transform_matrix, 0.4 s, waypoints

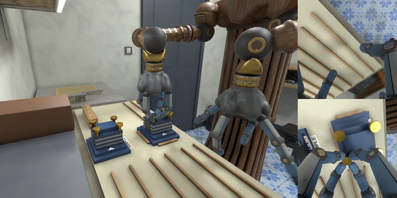R 659 149 127, -7 -7 -100, -56 83 -2, 20, tips 0 -21 177, 20 0 177, 0 18 177, -20 1 177. L 531 409 114, 0 -1 -100, -100 -6 0, 88, tips 0 54 179, 146 0 158, 0 -54 179, -146 0 157. Camera 951 687 391, -42 -85 -31, -90 44 2
right matrix: -0.824 -0.563 -0.068 0.659 -0.559 0.827 -0.068 0.149 0.094 -0.018 -0.995 0.127; gripper: 0.020; thumb: 0.000 -0.021 0.177; index: 0.020 0.000 0.177; middle: 0.000 0.018 0.177; ring: -0.020 0.001 0.177
left matrix: 0.058 -0.998 0.001 0.531 -0.998 -0.058 -0.005 0.409 0.005 0.000 -1.000 0.114; gripper: 0.088; thumb: 0.000 0.054 0.179; index: 0.146 0.000 0.158; middle: 0.000 -0.054 0.179; ring: -0.146 0.000 0.157

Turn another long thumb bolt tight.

right matrix: -0.984 0.165 -0.069 0.658 0.170 0.983 -0.073 0.147 0.056 -0.083 -0.995 0.128; gripper: 0.006; thumb: 0.000 -0.014 0.174; index: 0.010 0.000 0.171; middle: 0.000 0.011 0.172; ring: -0.009 -0.002 0.172
left matrix: 0.058 -0.998 -0.001 0.532 -0.998 -0.058 -0.008 0.408 0.008 0.002 -1.000 0.115; index: 0.146 0.000 0.157; ring: -0.146 0.000 0.158
